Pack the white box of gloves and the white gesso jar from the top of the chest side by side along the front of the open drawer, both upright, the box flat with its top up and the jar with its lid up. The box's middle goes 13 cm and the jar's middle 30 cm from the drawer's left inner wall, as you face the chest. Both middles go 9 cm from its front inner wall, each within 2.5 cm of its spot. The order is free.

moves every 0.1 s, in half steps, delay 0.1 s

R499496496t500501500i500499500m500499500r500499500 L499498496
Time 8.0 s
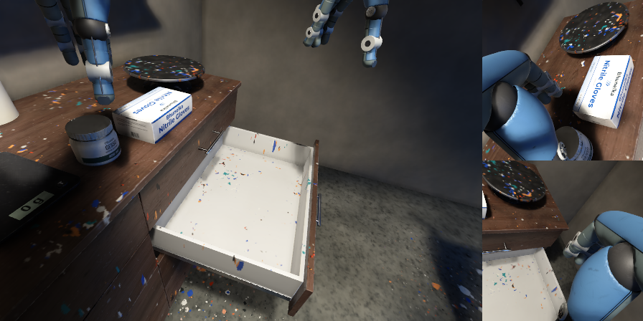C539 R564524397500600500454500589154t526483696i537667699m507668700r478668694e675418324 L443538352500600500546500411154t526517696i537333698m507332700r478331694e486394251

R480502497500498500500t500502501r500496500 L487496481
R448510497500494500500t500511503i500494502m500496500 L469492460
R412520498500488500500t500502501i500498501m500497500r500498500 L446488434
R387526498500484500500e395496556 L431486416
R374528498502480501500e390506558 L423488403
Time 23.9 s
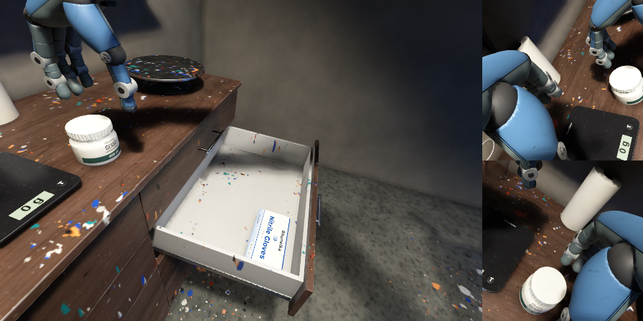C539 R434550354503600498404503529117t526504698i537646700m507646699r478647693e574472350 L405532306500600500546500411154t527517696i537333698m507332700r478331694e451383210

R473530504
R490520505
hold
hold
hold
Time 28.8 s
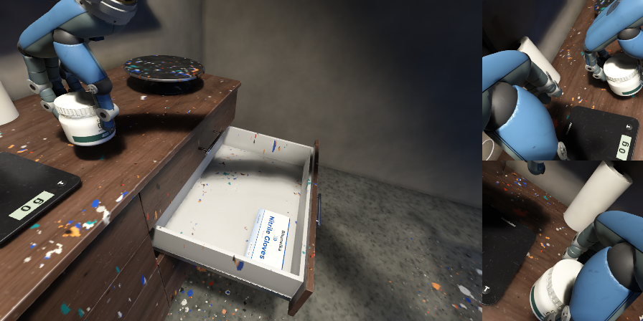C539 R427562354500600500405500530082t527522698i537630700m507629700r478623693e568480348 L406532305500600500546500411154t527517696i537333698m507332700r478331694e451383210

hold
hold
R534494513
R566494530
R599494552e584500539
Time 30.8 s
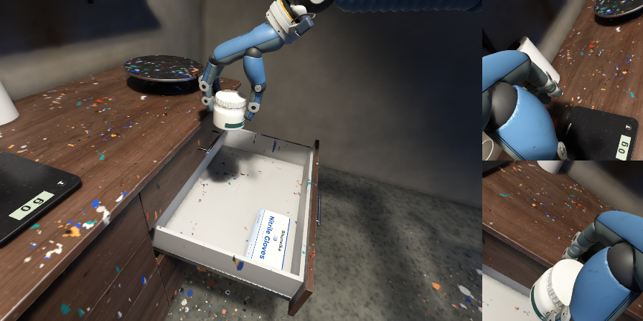C539 R503568391499600501405499530082t527522698i537630700m507629700r478623693e642483360 L406532306500600500546500411154t526517696i537333698m507332700r478331694e450383210

R602586509
R595588504
R591596499
R590598496e544540481
R587596498e540544480
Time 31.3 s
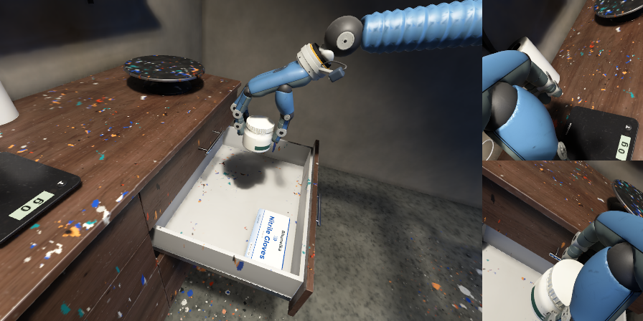C539 R528589395499600500405499530082t526522698i537630700m507629700r478623693e659491355 L406532306500600500546500411154t526517696i537333698m507332700r478331694e450383210

R585596497e539542479
R583600496e530542480
R579602497e523542482
R569602496
R558600496501500498500
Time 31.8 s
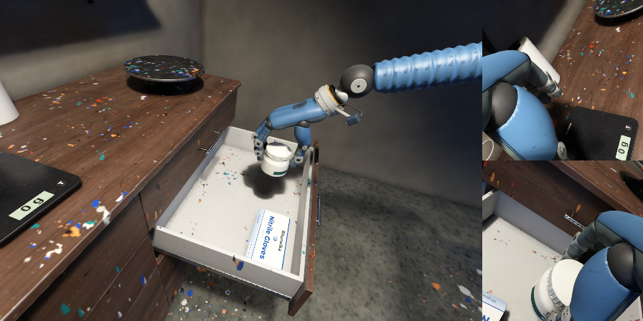C539 R547613395500600500405500530082t526522698i537630700m507629700r478623693e670500349 L406532306500600500546500411154t527517696i537333698m507332700r478331694e450383210

R546598496
R535598497e482552496
R522600497
R514600496
R505598497
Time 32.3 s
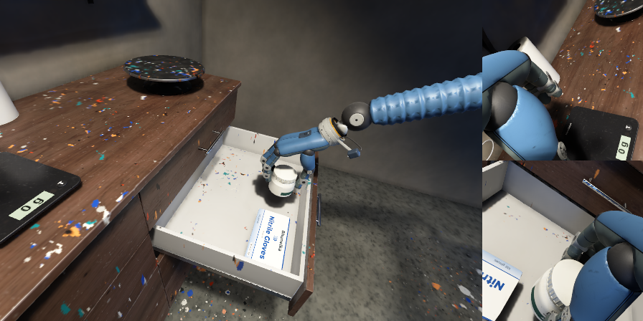C539 R557637395500600499404500529082t526522698i537629700m507629700r478623693e670510347 L406532306500600500546500411154t526517696i537333698m507332700r478331694e450383210

R501594498
R499580497e462564494
R499566497t502523497e470558490
R499548497e475548492
R501536498e477536494
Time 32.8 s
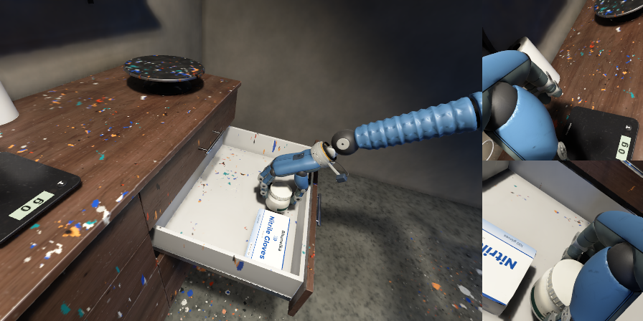C539 R558658395500600499404501529082t526522698i537630700m507629700r478623693e662523346 L406532306500600500546500411154t527517696i537333698m507332700r478331694e450383210

R499526497
R499522497 L499498497
R499512497
hold
hold
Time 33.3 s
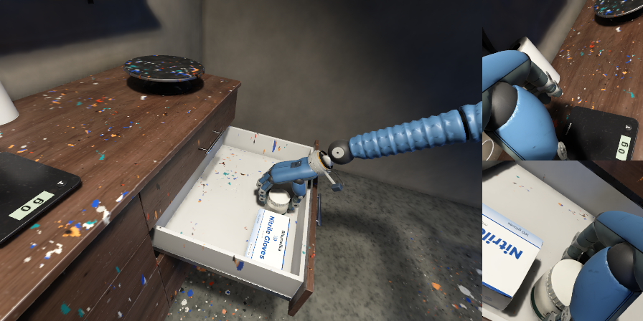C539 R558665395500600500405500530082t527521698i537629700m507629699r478623693e660528345 L406532306500600500546500411154t527517696i537333698m507332700r478331694e450383210

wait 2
R502504494t501518498i499489499m500494499
Rt500506500i500496500m500498500
Rt500499500i500501500m500501500r500501500
R503502492t500498500i500502500m500502500r500503500
Rt500497500i500503500m500503500r500504500
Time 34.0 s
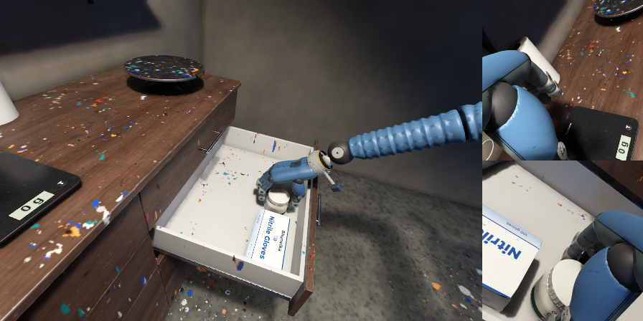C539 R558666395500600500405500530085t526520698i537630700m507630699r478623693e659528345 L406532306500600500546500411154t526517696i537333698m507332700r478331694e450383210

Rt500496500i500504500m500504500r500505500
Rt500489500i500511500m500511500r500516500
Rt500491500i500508500m500509500
Rm500505500
Rr500503500
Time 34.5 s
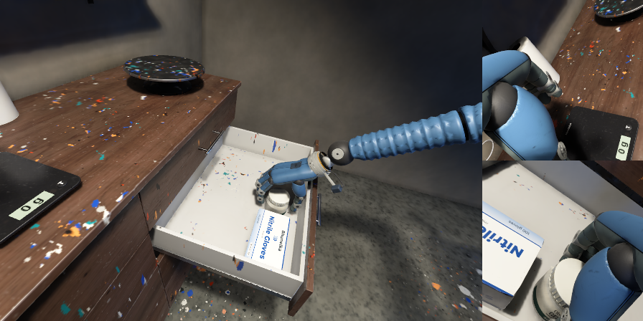C539 R558666395500600500405500530105t526510698i537641700m507641699r478640693e659528345 L406532306500600500546500411154t527517696i537333698m507332700r478331694e450383210

R499490497
R499464497
R499432497
R498398499e527438515
R499378497e534432511
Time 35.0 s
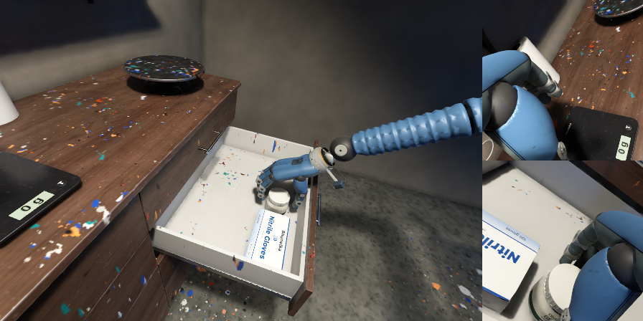C539 R558660395500600501405500530106t526509698i537641700m507641699r478641693e661524346 L406532306500600500546500411154t527517696i537333698m507332700r478331694e450383210

R497370497e535432508
R494368498e532438504
R488370498
R485374501
R480384502
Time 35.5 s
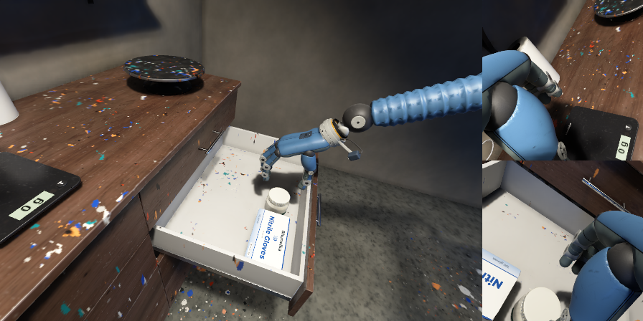C539 R557632395500600501405499530106t526509698i537641700m507641699r478641693e671508347 L406532306500600500546500411154t527517696i537333698m507332700r478331694e450383210

R482398503
R484416499e501476504
R487432500
R492458497
R496478499
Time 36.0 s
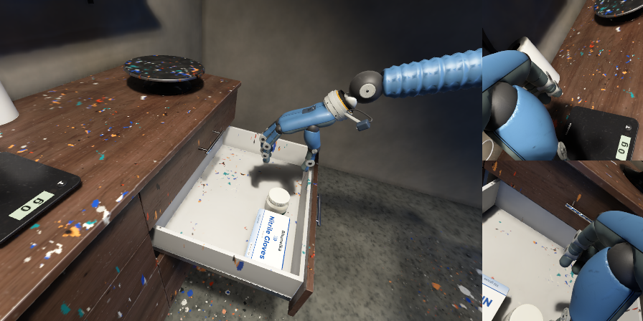C539 R554612396500600501405500530106t526509698i537641700m507641699r478641693e674499347 L406532306500600500546500411154t527517696i537333698m507332700r478331694e450383210

hold
hold
hold
hold
R497496495
R496496494
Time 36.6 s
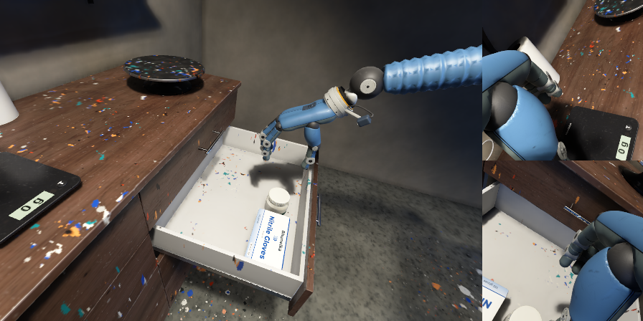C539 R554611396500600500405500530106t526509698i537641700m507641699r478641693e674498347 L406532306500600500546500411154t527517696i537333698m507332700r478331694e450383210

hold
hold
hold
R499496497
hold
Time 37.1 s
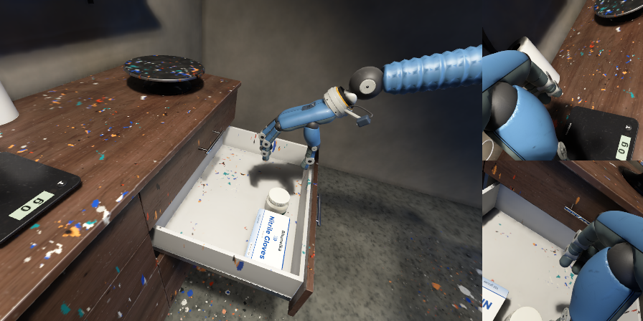C539 R553611396500600500405500530106t526509698i537641700m507641699r478641693e674498348 L406532306500600500546500411154t527517696i537333698m507332700r478331694e450383210

hold
hold
hold
hold
hold
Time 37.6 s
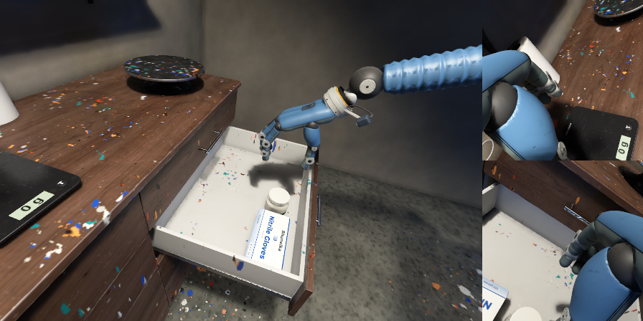C539 R553611396500600500405500530106t526509698i537641700m507641699r478641693e674498348 L406532306500600500546500411154t527517696i537333698m507332700r478331694e450383210

done
